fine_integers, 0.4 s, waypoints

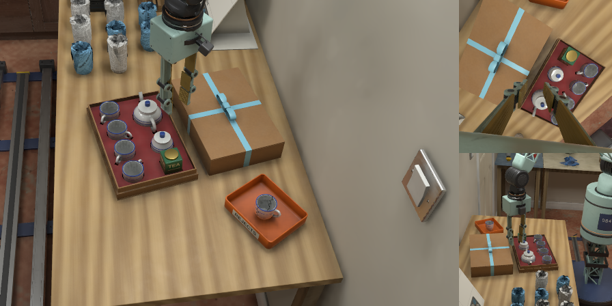R 512 -566 122, 0 2 -100, -56 83 2, 46. Camera -489 -421 1067, 64 -20 -74, -17 -98 11
51169,-56639,12187,-9183,29986,329,4642

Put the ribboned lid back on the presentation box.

52661,-70234,12100,-3553,31249,23,4641
